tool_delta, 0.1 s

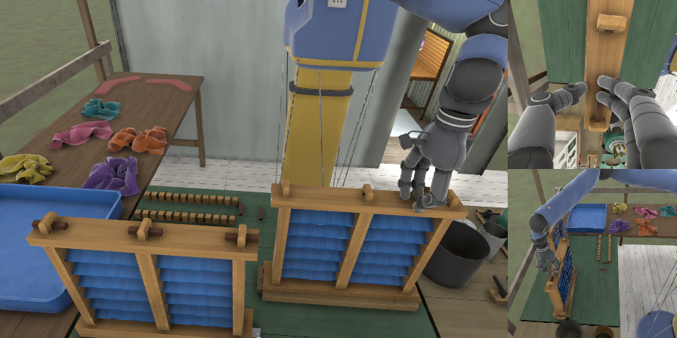R 369 433 501, -1 100 0, 4 0 100, 16, tips 0 -20 176, 15 18 178, -15 18 178. Base. Camera 1613, 2 59 81, 100 -4 0

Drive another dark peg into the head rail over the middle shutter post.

R489498500500500500501t500500501i500501500m500500500 B500500500
